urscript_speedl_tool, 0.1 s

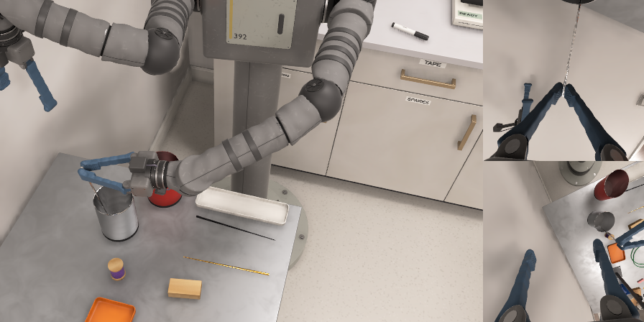R -466 877 911, 0 100 0, 88 0 -47, 124. L -325 982 773, -99 10 12, -11 9 -99, 4. Camera 1267, 3 77 64, 100 -3 0

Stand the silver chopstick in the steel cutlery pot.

speedl(in_tool([0.000, 0.000, 0.000, 0.00, 0.00, 0.00]), a=5) # right
rq_move(0) # right
speedl(in_tool([0.086, 0.012, 0.013, 0.00, 0.00, 0.00]), a=5) # left
rq_move(255) # left
